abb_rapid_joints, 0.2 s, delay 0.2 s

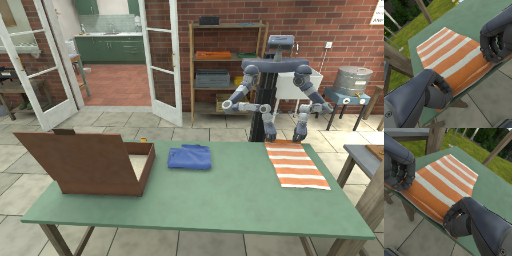R joints 44 54 -87 103 39 -73 51, 479 -81 842, -14 16 -98, 98 14 -12, 0, tips 16 44 122, 20 58 126, 4 54 125, -12 51 122, -27 52 110. L joints 44 50 -83 103 38 -75 46, 480 80 843, -15 -15 -98, -98 17 12, 0, tips 16 -44 122, 19 -58 126, 4 -57 126, -13 -51 121, -28 -53 109. Torso joints 549. Base. Camera 1811 -606 1744, -85 -5 -52, -5 100 -2
T_ROB_R: MoveAbsJ [44.3,53.7,-86.6,103.1,38.6,-73.0,51.2], vmax, fine, tool0;
T_ROB_R: g_MoveTo 0.0;
T_ROB_R: Set_thumb [16.1,43.9,122.4];
T_ROB_R: Set_index [19.9,58.3,125.7];
T_ROB_R: Set_middle [4.2,54.3,124.6];
T_ROB_R: Set_ring [-12.1,50.8,121.6];
T_ROB_R: Set_little [-27.2,51.8,109.6];
T_ROB_L: MoveAbsJ [43.5,50.4,-82.9,102.6,37.6,-75.0,46.3], vmax, fine, tool0;
T_ROB_L: g_MoveTo 0.0;
T_ROB_L: Set_thumb [16.2,-44.1,122.4];
T_ROB_L: Set_index [18.8,-58.3,125.7];
T_ROB_L: Set_middle [4.0,-57.3,125.7];
T_ROB_L: Set_ring [-12.5,-51.1,121.3];
T_ROB_L: Set_little [-27.6,-52.8,108.8];
Set_torso [548.7];
Set_base [0.0,0.0,0.0];

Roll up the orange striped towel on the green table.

T_ROB_R: MoveAbsJ [35.5,59.3,-79.5,88.1,55.9,-78.7,44.9], vmax, fine, tool0;
T_ROB_R: Set_thumb [19.1,67.2,109.9];
T_ROB_R: Set_index [19.6,39.3,117.7];
T_ROB_R: Set_middle [4.7,47.9,121.7];
T_ROB_R: Set_little [-27.1,52.3,109.6];
T_ROB_L: MoveAbsJ [34.3,56.3,-75.5,87.5,53.4,-81.0,41.3], vmax, fine, tool0;
T_ROB_L: Set_thumb [18.6,-67.9,110.2];
T_ROB_L: Set_index [19.5,-39.8,117.9];
T_ROB_L: Set_middle [4.7,-47.6,121.2];
T_ROB_L: Set_little [-27.5,-53.2,108.8];
Set_base [-0.3,0.1,0.0];
